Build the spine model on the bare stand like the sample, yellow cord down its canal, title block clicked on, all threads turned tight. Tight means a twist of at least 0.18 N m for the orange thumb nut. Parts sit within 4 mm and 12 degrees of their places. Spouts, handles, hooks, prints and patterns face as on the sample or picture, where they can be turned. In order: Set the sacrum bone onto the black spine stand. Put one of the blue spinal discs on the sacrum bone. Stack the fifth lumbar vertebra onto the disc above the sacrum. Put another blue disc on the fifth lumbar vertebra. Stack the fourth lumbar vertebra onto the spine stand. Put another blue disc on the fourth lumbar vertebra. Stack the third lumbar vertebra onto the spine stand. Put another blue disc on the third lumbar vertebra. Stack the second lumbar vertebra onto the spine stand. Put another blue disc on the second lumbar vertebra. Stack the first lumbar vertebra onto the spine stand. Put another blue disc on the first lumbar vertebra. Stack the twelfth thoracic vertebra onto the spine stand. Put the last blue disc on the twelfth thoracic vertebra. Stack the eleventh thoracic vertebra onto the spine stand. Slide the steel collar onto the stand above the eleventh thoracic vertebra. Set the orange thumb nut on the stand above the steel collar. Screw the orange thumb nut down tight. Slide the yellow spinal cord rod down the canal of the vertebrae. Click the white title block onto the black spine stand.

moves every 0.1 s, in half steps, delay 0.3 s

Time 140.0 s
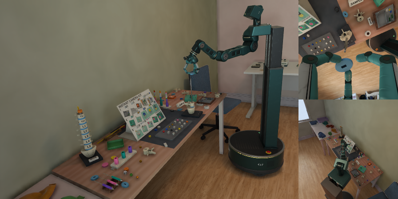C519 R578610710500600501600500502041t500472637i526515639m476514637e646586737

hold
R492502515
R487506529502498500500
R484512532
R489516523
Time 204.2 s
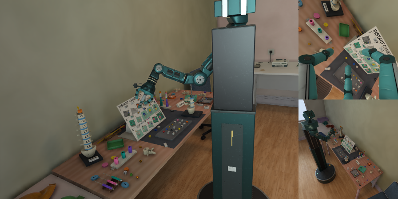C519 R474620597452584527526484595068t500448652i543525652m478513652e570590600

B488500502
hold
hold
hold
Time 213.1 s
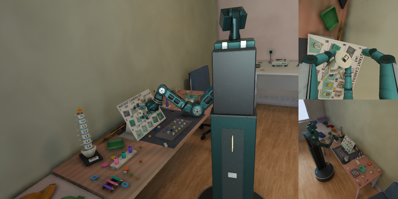C519 R467645622417542537478415548061t500455653i543525652m482511654e564641598

R492446550528476489500
R492446552528476487500
R492442554526476487500
R492442554526476485500
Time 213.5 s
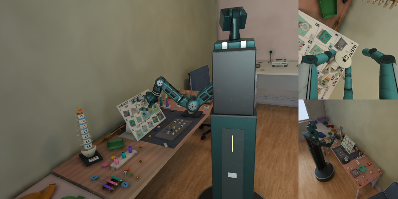C519 R465632633413540530466409521061t500455653i543525652m482511654e559634605

R492440556526476485500
R492444550524478483500
R497464532514486490500
R500484512
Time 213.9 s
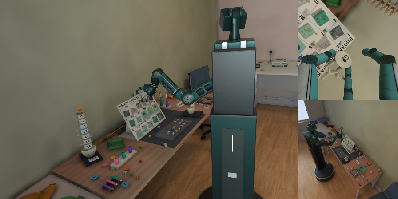C519 R463621644413543523455411497061t500455653i543525652m482511654e553623612

hold
hold
hold
hold
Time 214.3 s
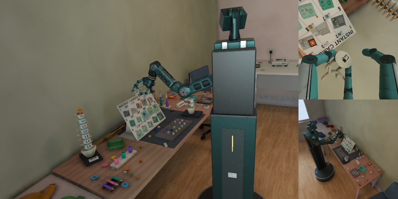C519 R463613652414548518450415483061t500455653i543525652m482511654e550614618

R497478522510490492500
R495458546518480483500
R504458558521476479500
R518480553519476477500
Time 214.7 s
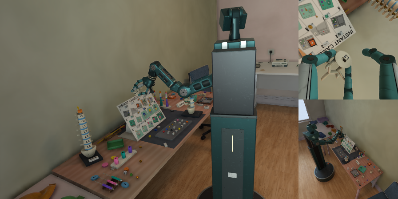C519 R462613651414548518450415482061t500455653i543525652m482511654e550614617

R529500549519476475500
R539512547517476475500
R545522545515476476500
R551526544515476474500
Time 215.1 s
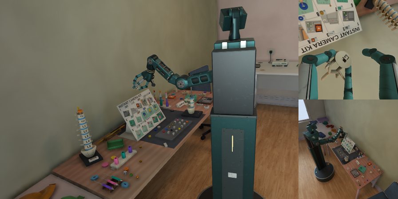C519 R464607662419558511443428461061t500455653i543525652m482511654e547601624

R553528542513476474500
R557526542513476474500
R559526542511476472500
R563526540509476470500
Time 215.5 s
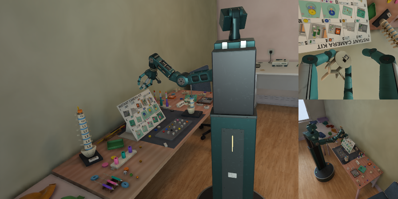C519 R474612672430571505439444444061t500455653i543525652m482511654e550598629

R565522540507478470500
R567520538507478470500
R571520538505476470500
R573518536503476470500
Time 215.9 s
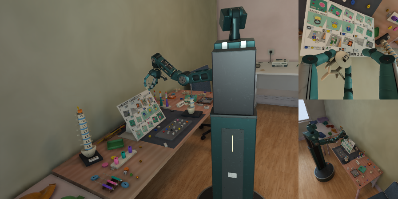C519 R487618680446584499441461430061t500455653i543525652m482511654e553597634

R575516536503478470500
R577514536501478468500
R579512534499478468500
R581508532497478468500
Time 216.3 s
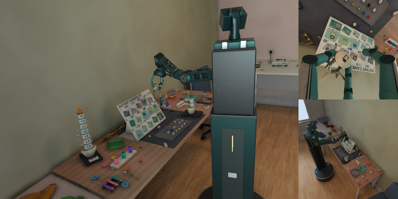C519 R502622688465594494447475419061t500455653i543525652m482511654e556597639

R583508530497478468500
R585504529495478468500
R583502530493478468500
R583498528493480468500
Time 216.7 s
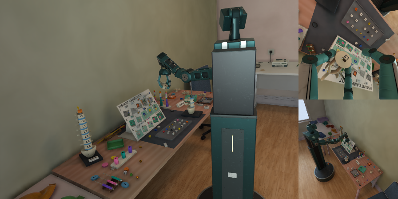C519 R517625694486598490454485412061t500455653i543525652m482511654e560596644

R585496525491480468500
R585494525491480468500
R585490523489480468500
R583488522487480470500
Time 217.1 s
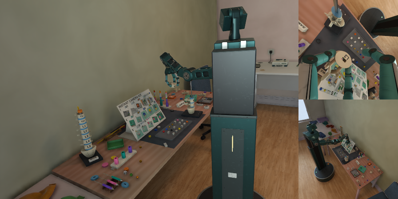C519 R538625700513598485467490406061t500455653i543525652m482511654e564595648

R579484520487482470500
R571486518487484474500
R544490511492490484500
hold
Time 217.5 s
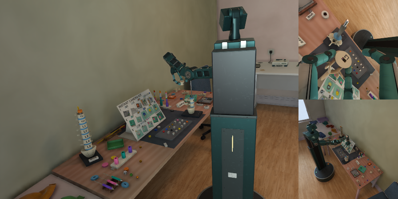C519 R554624705534592481477488403061t500455653i543525652m482511654e568595651

hold
hold
hold
hold
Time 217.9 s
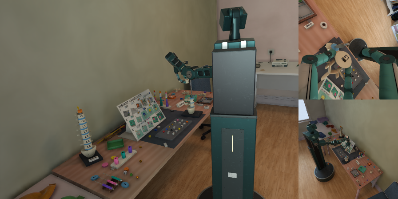C519 R564621707546586478483485403061t500455653i543525652m482511654e571594653

R500494500e500492500
R500482500e500480500
R500468500e500468500
R502456500e500458500
R502446500e498450500
